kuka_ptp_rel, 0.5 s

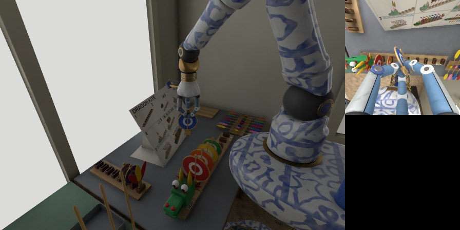R joints -49 24 -59 122 28 48 90, 432 -5 244, 1 1 -100, -46 -89 -1, 1, tips 0 -8 145, 10 5 147, -6 2 146. Torso joints 574. Base. Camera 114 580 592, 50 -73 -46, -84 -54 -4

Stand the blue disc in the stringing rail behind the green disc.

PTP_REL {A1 3.07, A2 -4.63, A3 -7.95, A4 12.54, A5 -0.52, A6 -7.64, A7 3.01}
GRIP(0.4)
